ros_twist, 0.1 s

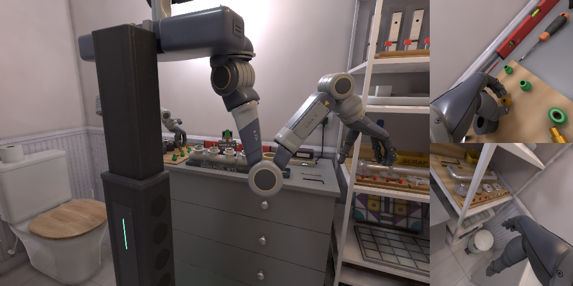R 209 -565 188, 0 1 -100, 50 -87 -1, 96, tips 15 -12 123, 21 106 124, 4 106 125, -13 107 122, -28 104 102. L 537 348 48, 0 0 -100, -99 12 0, 22, tips 16 -28 124, 24 -65 125, 7 -65 125, -10 -41 66, -21 -39 60. Base. Camera -524 -485 388, 85 47 -24, 48 -88 -1

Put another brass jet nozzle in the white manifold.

right_twist: {linear: {x: 0.000, y: 0.000, z: 0.000}, angular: {x: 0.00, y: 0.00, z: 0.00}}
right_gripper: {position: 0.096}
right_thumb: {thumb_x: 0.000, thumb_y: 0.000, thumb_z: 0.000}
right_index: {index_x: 0.000, index_y: 0.000, index_z: 0.000}
right_middle: {middle_x: 0.000, middle_y: 0.000, middle_z: 0.000}
right_ring: {ring_x: 0.000, ring_y: 0.000, ring_z: 0.000}
right_little: {little_x: 0.000, little_y: 0.000, little_z: 0.000}
left_twist: {linear: {x: -0.004, y: 0.000, z: -0.019}, angular: {x: 0.00, y: 0.00, z: 0.00}}
left_gripper: {position: 0.015}
left_thumb: {thumb_x: -0.005, thumb_y: 0.014, thumb_z: 0.000}
left_index: {index_x: 0.000, index_y: 0.016, index_z: 0.000}
left_middle: {middle_x: 0.000, middle_y: 0.017, middle_z: 0.000}
left_ring: {ring_x: 0.000, ring_y: 0.000, ring_z: 0.000}
left_little: {little_x: 0.000, little_y: 0.000, little_z: 0.000}
cmd_vel: {linear: {x: 0.000, y: 0.000}, angular: {z: 0.00}}
